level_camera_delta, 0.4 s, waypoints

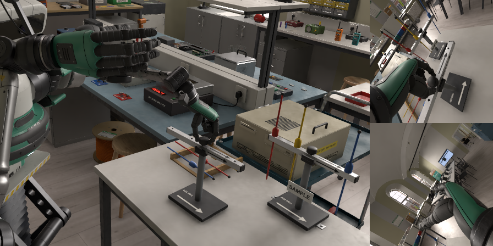R -73 140 654, 86 -15 48, 47 -10 -88, 96, tips 15 -12 123, 21 106 124, 4 106 125, -13 107 122, -28 104 102. L 103 566 1104, -1 100 0, -100 -1 -6, 12, tips 7 -27 124, 24 -63 125, 7 -44 69, -10 -42 62, -21 -40 56. Base. Camera 822, 3 42 91, 100 -7 0

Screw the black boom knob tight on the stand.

R500500500 L500500500500500500490t492494500i508504500m500500500r500500500l500500500
